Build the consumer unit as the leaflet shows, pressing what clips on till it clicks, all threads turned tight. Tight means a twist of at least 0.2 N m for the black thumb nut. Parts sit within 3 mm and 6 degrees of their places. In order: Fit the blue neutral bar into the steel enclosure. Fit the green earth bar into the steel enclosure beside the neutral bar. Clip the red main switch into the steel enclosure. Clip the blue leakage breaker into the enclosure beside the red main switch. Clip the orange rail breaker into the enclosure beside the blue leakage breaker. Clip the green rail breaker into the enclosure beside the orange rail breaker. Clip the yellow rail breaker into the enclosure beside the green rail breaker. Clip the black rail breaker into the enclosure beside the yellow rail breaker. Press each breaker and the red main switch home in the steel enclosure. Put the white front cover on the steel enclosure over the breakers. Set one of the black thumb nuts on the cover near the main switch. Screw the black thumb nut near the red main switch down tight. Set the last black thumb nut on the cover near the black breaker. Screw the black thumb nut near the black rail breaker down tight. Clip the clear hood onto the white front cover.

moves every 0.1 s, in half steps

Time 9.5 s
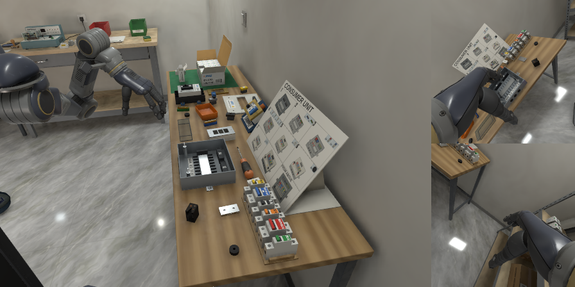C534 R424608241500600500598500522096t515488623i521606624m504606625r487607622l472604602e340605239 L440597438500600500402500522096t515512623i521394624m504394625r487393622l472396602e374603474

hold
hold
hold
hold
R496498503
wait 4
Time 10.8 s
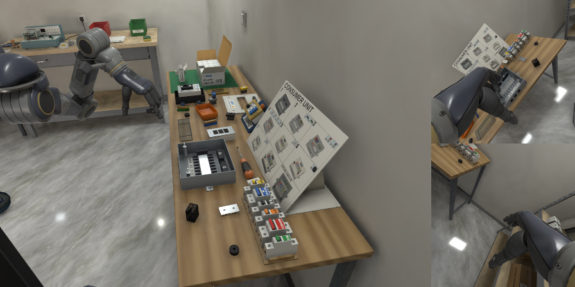C534 R424608241500600500598500522096t515488623i521606624m504606625r487607622l472604602e340605239 L440597438500600500402500522077t515512623i517395624m505446603r486444609l473432608e374603474

Lm502520462r505531449l506545454
Lr502506470l504516459
Lm500501494r500500490l501500482
Lr500500497l500498495
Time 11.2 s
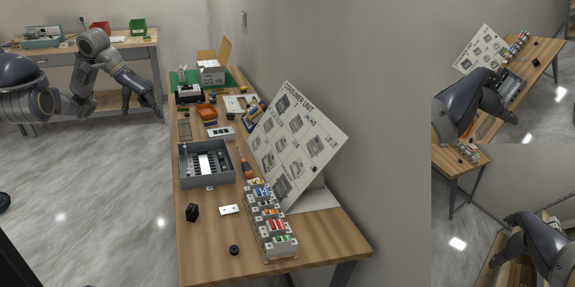C534 R424608241500600500598500522096t515488623i521606624m504606625r487607622l472604602e340605239 L440597438500600500402500522072t515512623i516395624m506456575r490460567l479461562e374603474

Ll501500498 B501502502
B504508508
Ll500500498 B509519518
B514531528
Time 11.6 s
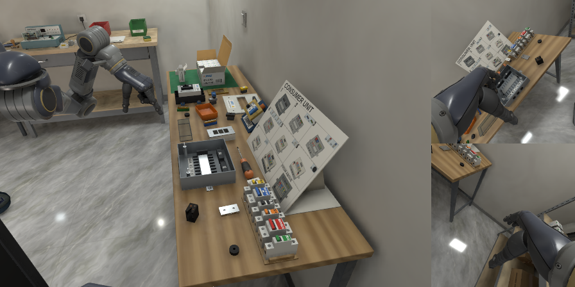C534 R431608247500600501597499525096t515488623i521606624m504606625r487607622l472604602e346605243 L440596445500600501402500518072t515512623i516395624m506457575r490460566l479461560e374603478

R505496512 B518541537
B521549544
B522554549
B523557552
